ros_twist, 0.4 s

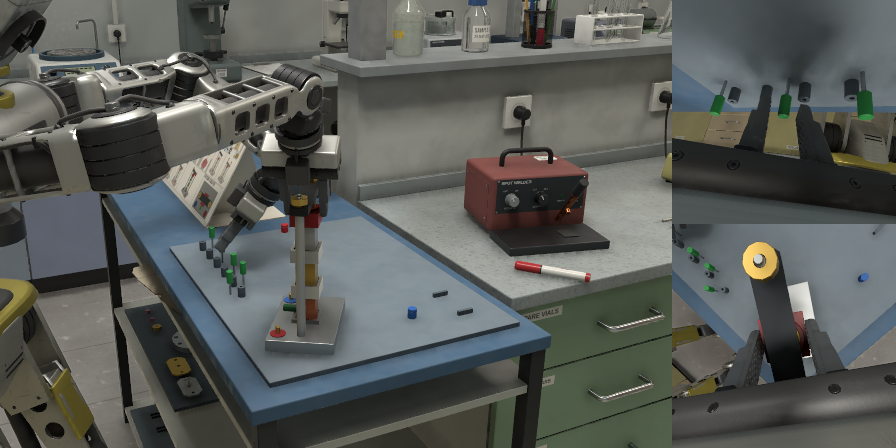R 503 62 222, 2 38 -92, 100 -5 0, 44. L 312 326 56, -61 1 -79, 0 -100 -1, 28. Base. Camera 627 -1059 607, -6 94 -34, 100 7 0

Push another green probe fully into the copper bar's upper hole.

right_twist: {linear: {x: 0.000, y: 0.000, z: 0.000}, angular: {x: 0.00, y: 0.00, z: 0.00}}
right_gripper: {position: 0.035}
left_twist: {linear: {x: -0.002, y: -0.001, z: -0.001}, angular: {x: -0.02, y: 0.01, z: 0.00}}
left_gripper: {position: 0.006}
cmd_vel: {linear: {x: 0.000, y: 0.000}, angular: {z: 0.000}}
